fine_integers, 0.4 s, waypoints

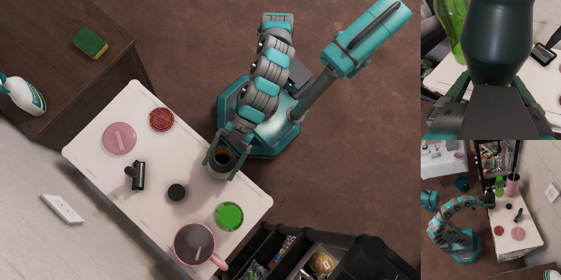R 461 135 974, 85 25 -46, 28 -96 0, 75. Camera 568 212 1974, -15 -15 -98, -73 68 0
46115,13507,97369,-25393,-3593,-15420,7530

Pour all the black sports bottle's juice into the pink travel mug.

47727,12867,99571,-25870,-3740,-15736,7077
